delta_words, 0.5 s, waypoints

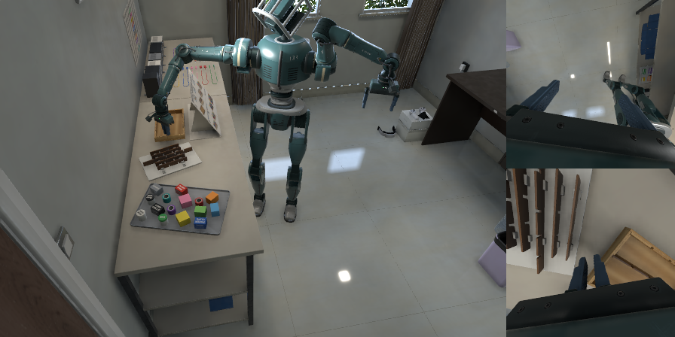R -496 1087 1478, 0 100 0, -83 0 56, 13. L 562 768 1240, 0 100 0, -98 0 21, 110. Base. Camera 1984, 0 68 73, 100 0 0

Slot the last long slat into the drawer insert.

R right 31 down 18 near 114 cw 26 L right 0
